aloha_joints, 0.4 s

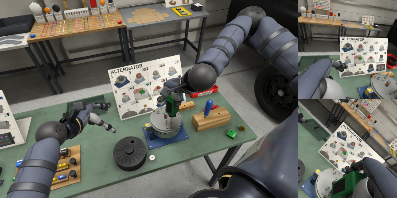R joints 104 17 -96 125 66 -98 117, 426 -5 321, 3 1 -100, 99 -17 3, 35, tips 3 23 123, 22 69 125, 6 76 126, -14 68 122, -28 68 109. L joints 66 71 -70 105 115 -42 18, 522 215 302, -18 -68 -71, -97 26 0, 96, tips 15 12 123, 24 -106 124, 6 -106 125, -10 -40 66, -22 -39 59. Torso joints 840. Base. Camera 101 312 804, 58 -39 -71, -59 -80 -4
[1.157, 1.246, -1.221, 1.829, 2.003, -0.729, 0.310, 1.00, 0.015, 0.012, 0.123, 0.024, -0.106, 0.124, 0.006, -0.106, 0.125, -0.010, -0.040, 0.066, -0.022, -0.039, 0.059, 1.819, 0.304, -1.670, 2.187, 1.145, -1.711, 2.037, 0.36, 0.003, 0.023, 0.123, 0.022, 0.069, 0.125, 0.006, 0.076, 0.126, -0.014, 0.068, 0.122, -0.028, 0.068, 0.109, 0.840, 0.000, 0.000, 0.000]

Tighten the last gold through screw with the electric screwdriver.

[1.157, 1.241, -1.221, 1.822, 2.004, -0.731, 0.308, 1.00, 0.016, 0.011, 0.123, 0.024, -0.106, 0.124, 0.006, -0.107, 0.125, -0.010, -0.040, 0.065, -0.021, -0.039, 0.059, 1.793, 0.302, -1.697, 2.187, 1.108, -1.701, 2.047, 0.20, 0.013, 0.061, 0.108, 0.020, 0.049, 0.118, 0.005, 0.060, 0.121, -0.012, 0.062, 0.120, -0.028, 0.068, 0.109, 0.840, 0.000, 0.000, 0.000]
